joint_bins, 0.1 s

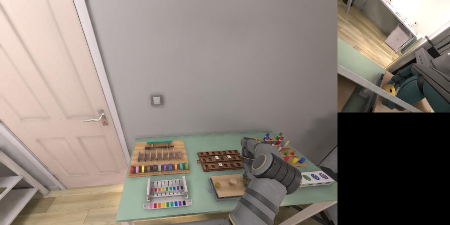R joints 57 49 23 79 151 -92 -11, 314 -309 63, 0 0 -100, -96 29 0, 23, tips 11 20 105, 18 56 107, 3 55 106. Torso joints 510. Base. Camera 28 150 724, 84 -8 -53, -9 -100 0

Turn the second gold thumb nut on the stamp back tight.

127 123 130 138 118 135 117 88 128 127 128 128 129 128 128 130 128 128 128 128 128
